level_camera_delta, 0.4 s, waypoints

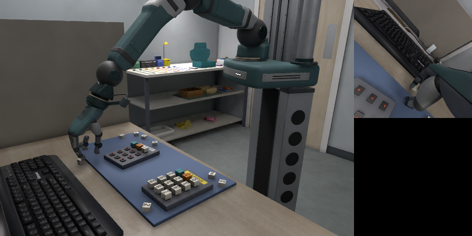R -256 330 707, 8 99 12, -77 14 -62, 15, tips 15 26 124, 15 68 126, 7 44 74. Camera 365, 0 30 95, 100 0 0

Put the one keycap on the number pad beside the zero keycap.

R477496494514468511500t500500500i500500500m500500500
